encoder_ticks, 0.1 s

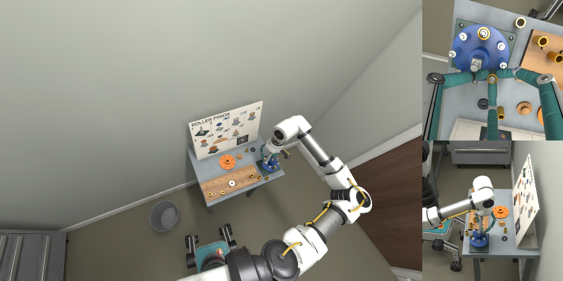R joints 78 77 -54 100 -93 105 120, 495 -418 874, 0 0 -100, 15 99 0, 12, tips 0 -13 199, 11 6 199, -11 6 200. Torso joints 217. Base. Camera 195 -27 1723, 50 -12 -86, -24 -97 -1
2935,2921,1433,3189,991,3241,3416,12,0,-13,199,11,6,199,-11,6,200,217,0,0,2048

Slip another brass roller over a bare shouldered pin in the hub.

2938,2920,1435,3187,992,3247,3416,14,0,-14,199,12,7,199,-12,7,200,217,0,0,2048
